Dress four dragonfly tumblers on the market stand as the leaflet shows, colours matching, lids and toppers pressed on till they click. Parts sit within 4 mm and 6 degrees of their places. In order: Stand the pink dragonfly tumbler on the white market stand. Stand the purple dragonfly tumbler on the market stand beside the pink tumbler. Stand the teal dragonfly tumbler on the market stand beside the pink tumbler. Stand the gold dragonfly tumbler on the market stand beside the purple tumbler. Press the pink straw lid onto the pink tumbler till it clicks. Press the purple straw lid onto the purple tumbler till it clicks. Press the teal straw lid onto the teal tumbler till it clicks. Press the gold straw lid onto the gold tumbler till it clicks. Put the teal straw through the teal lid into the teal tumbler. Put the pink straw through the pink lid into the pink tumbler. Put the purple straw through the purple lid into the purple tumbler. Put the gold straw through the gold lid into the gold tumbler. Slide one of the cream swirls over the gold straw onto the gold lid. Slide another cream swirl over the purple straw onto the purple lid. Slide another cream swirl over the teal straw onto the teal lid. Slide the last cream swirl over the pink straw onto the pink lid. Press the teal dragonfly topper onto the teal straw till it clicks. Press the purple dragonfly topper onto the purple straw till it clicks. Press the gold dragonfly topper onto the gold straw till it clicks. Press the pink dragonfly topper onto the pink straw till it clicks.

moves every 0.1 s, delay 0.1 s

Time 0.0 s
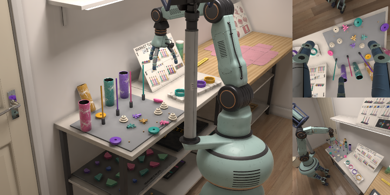C526 R520679725500600500401500489142t500418647i571541647m429541647e580597664

hold
B501499503
B503498511
B505496522
B508494533
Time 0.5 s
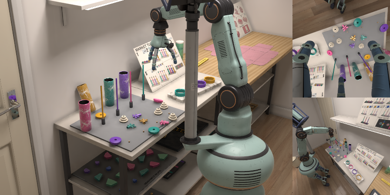C526 R519679724500600500401500487142t500418647i571541647m429541647e580597664

B511491544
B514490554
B516489562
B517488567
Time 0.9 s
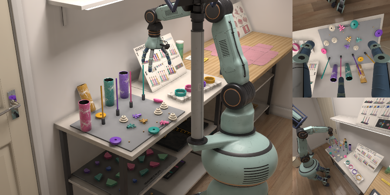C526 R511679718500600501404500473142t500418647i571541647m429541647e579597667

B518487573
B519486577
B520486578
B520485580
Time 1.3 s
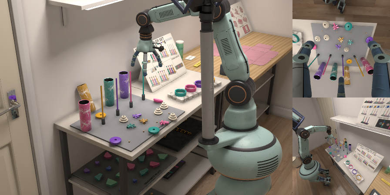C526 R500679705500600501412500453142t500418647i571541647m429541647e578597670

B520486578
B519486576
B518487571
B517488565
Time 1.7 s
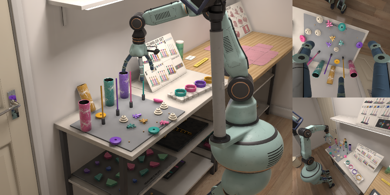C526 R493679692500600501423500436142t500418647i571541647m429541647e576597674

B515490557
B512491549
B509493540
B507494530
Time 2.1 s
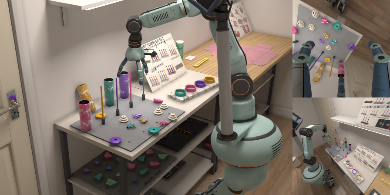C526 R489679679500600501437500422142t500418647i571541647m429541647e574597677

B505496519
hold
hold
hold
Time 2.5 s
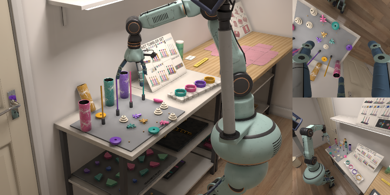C526 R488679675500600500441500419142t500418647i571541647m429541647e573597678

hold
hold
hold
R499494500e500494500
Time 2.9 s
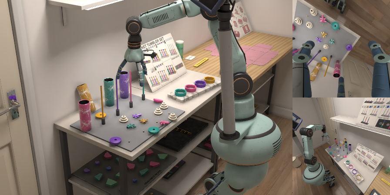C526 R488679675500600500441500419142t500418647i571541647m429541647e573597677

R499484500e500484500
R499477501e500475499
R499478502500500500500e499472499
R499484501e498475499
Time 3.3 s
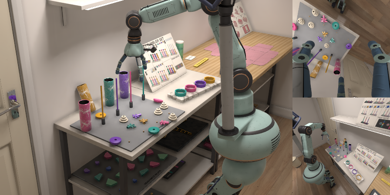C526 R488671675499600501441500419142t500418647i571541647m429541647e573592677

R501493499e498485499
R502501498
hold
R502499499500500500500
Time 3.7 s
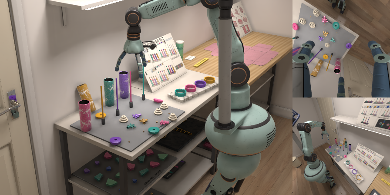C526 R488669675500600500441500419142t500418647i571541647m429541647e573584677

hold
hold
R486505503501498500500t500512500i490494500m510494500
R474510506502495501500
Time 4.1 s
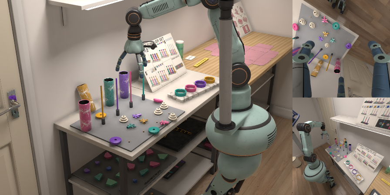C526 R488669675500600500441500419142t500418647i571541647m429541647e573585677

R464515508503493502500t500510499i491495499m509495499
R460516510504492503500t500507499i491495499m509495499
R458518511504492503500t500506500i490495500m510495500
R458518510503493503500t500505500i490494500m510494500
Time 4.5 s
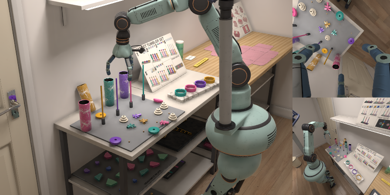C526 R472675679497600505450503414115t500434646i556532646m444532646e560591677

R457519510504493503500t500506500i489494500m511494500
R458519510504493504500t500507500i491494500m509494500
R459519510504494505500t500508500i496497500m504497500
R459520511504495505500t500509500i497498500m503498500
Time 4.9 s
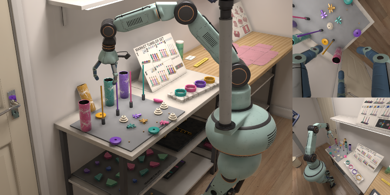C526 R454684684493599510459506409091t500442647i544525647m456525647e545601677

R459521510504497505500t500508500
R459523510503498505500t500502500i490495499m510495499
R460525510502501506500t500501500i499500500m501500500
R463527510502505507500t500502500
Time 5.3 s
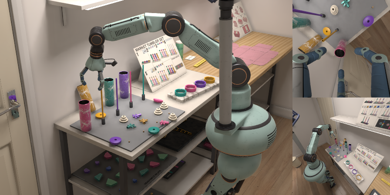C526 R436693688486598514462508408078t500449647i539522646m461522646e532615677

R467530509500511508500
R472532507498516508500
R482529505498514506500
R491523502498509504500
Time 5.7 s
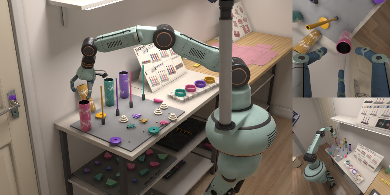C526 R423706692479597516446503416081t500451647i542524647m458524647e523631678

R497513501499505502500
hold
hold
hold
R502509499
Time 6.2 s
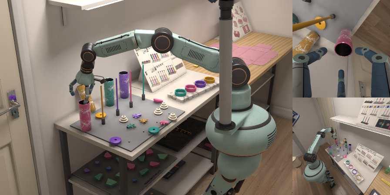C526 R421711692478596516441500419081t500451647i542524647m458524647e521635678

R503519499
R502523499
R501522499
R501520499
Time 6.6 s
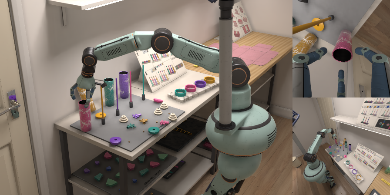C526 R422717692478596516441500419081t500451647i542524647m458524647e520636678

R500516500
R500509500
hold
R500500500
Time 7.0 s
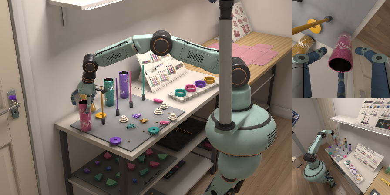C526 R422724692478596516441500419081t500451647i542524647m458524647e519638678

Rt500505500i496497500m504497500
hold
Rt500505500i496497500m504497500
Rt500505500i496498500m504498500
Rt500505500i496498500m504498500
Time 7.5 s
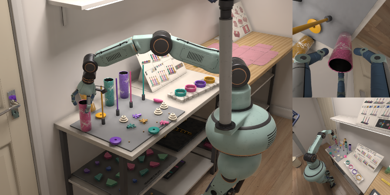C526 R422724692478596516441500419072t500456647i538522647m462522647e519638678

Rt500505500i496498500m505498500
Rt500505500i496498500m504498500
Rt500505500i496498500m504498500
Rt500505500i496498500m504497500
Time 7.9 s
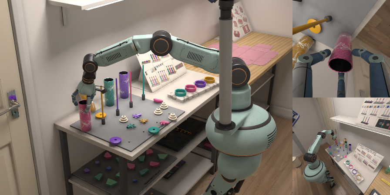C526 R422724692478596516441500419063t500461647i535520647m466520647e519638678

Rt500501500i499499500m504497500
Rt500499500m504497500
Rt500507498i491495498m508496498
Rt500515495i483490494m515492494
Rt500521493i476487490m522488490
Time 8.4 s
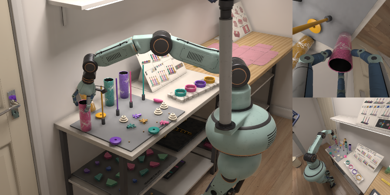C526 R422724692478596516441500419055t500465647i532518647m470517647e519638678

Rt500519494i477487491
hold
Ri478486491m520487491
hold
hold
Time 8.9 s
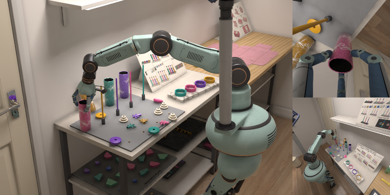C526 R422724692478596516441500419053t500466646i531518646m471517646e519638678

R500487500
R501473502
R504462513502498501500
R508457526504498501500
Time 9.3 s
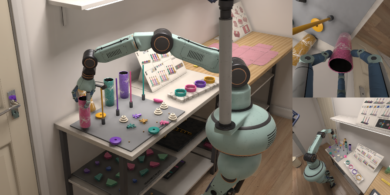C526 R423717692478596516442500419053t500466646i531518646m471517646e520636679

R514456538503507502500
R520459544500519504500
R526464547497527506500
R529467548496530507500
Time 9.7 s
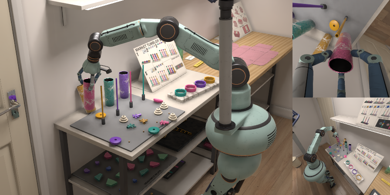C526 R429699709476595522429499430053t500466646i531518646m472517646e527623684

R531471546496532507500
R531474544495533507500
R531478542495533508500
R532481542495532508500
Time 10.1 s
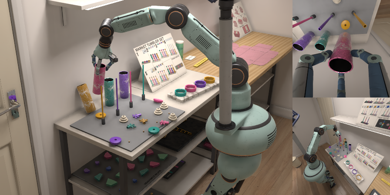C526 R443687729477594526405485471053t500466646i531518646m472517646e538611691

R533484541495532508500
R533486541496532508500
R534489541496532508500m519486491
R535492541495532508500
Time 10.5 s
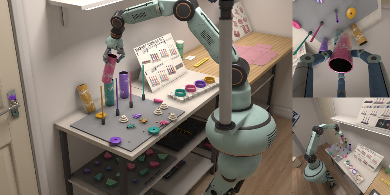C526 R457681747479593530406472519053t500466646i531518646m472517646e548603697

R537495541495532508500
R539497542496533508500
R541498543496533507500
R544501543495532507500
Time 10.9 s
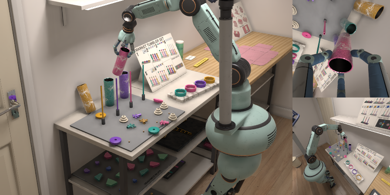C526 R474679766483593533430465562053t500466646i531518646m471516646e556599702

R547503541496530506500
R550505540496529504500
R553508536496525502500
R554510533496520500500
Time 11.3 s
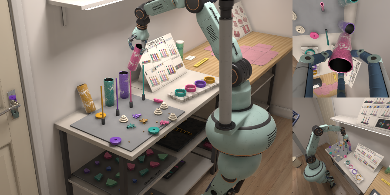C526 R495681783490594532467466588053t500466646i531518646m471516646e563597708

R556512529495516497500
R558513525495512495500
R559515521495508493500
R559517518494505492500
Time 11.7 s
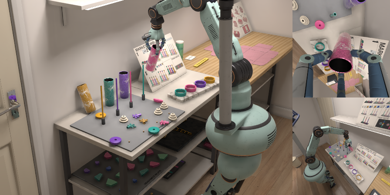C526 R520687795501596526486474596053t500466646i531518646m471516646e570596714

R559519517493502492500i479486491m519487492
R560520515493500492500
R558521513493498492500
R557524511492497491500
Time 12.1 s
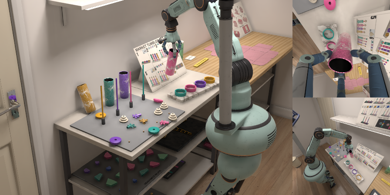C526 R546695802512598516486486598053t500466646i531518646m471516646e575598721

R554528510492497492500
R548529508493497493500
R533526505495497495500
R516521502497498497500
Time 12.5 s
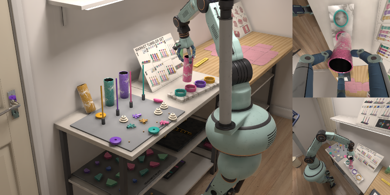C526 R568707806522597506480499598053t500466646i531518646m471516646e580602730

R505512501
R501505500
hold
hold
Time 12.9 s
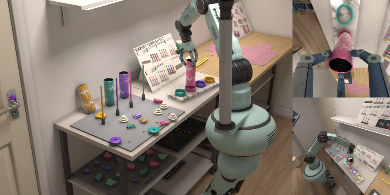C526 R571712806524597504479501598053t500466646i531518646m471516646e580605733

hold
R501502499
R502506499
R501510499i479485491
R500512500
